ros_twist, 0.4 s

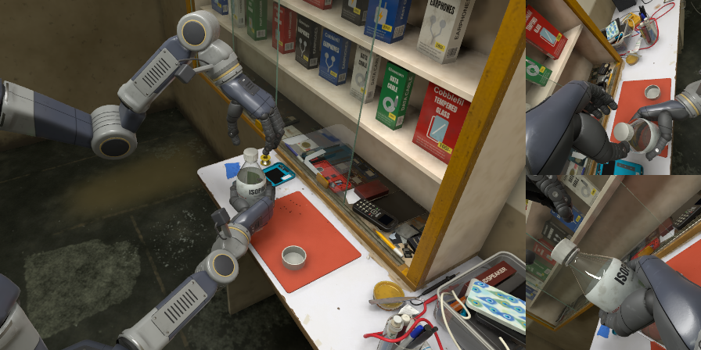R 575 38 101, 23 97 0, 97 -23 6, 33, tips 17 24 123, 20 75 124, 4 69 123, -12 71 121, -29 78 108. L 573 8 230, -3 -1 -100, -61 79 1, 53, tips 15 -13 124, 21 -81 125, 4 -81 125, -13 -81 122, -28 -83 109. Camera 263 -586 699, 38 67 -63, 87 -49 0

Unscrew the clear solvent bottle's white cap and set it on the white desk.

right_twist: {linear: {x: 0.000, y: 0.000, z: 0.000}, angular: {x: 0.00, y: 0.00, z: 0.00}}
right_gripper: {position: 0.018}
right_thumb: {thumb_x: -0.003, thumb_y: 0.000, thumb_z: 0.000}
right_index: {index_x: 0.000, index_y: 0.000, index_z: 0.000}
right_middle: {middle_x: 0.000, middle_y: 0.000, middle_z: 0.000}
right_ring: {ring_x: 0.000, ring_y: 0.000, ring_z: 0.000}
right_little: {little_x: 0.003, little_y: 0.000, little_z: 0.001}
left_twist: {linear: {x: 0.001, y: 0.000, z: 0.001}, angular: {x: -0.01, y: -0.01, z: -0.40}}
left_gripper: {position: 0.053}
left_thumb: {thumb_x: 0.000, thumb_y: 0.000, thumb_z: 0.000}
left_index: {index_x: 0.000, index_y: 0.000, index_z: 0.000}
left_middle: {middle_x: 0.000, middle_y: 0.000, middle_z: 0.000}
left_ring: {ring_x: 0.000, ring_y: 0.000, ring_z: 0.000}
left_little: {little_x: 0.000, little_y: 0.000, little_z: 0.000}
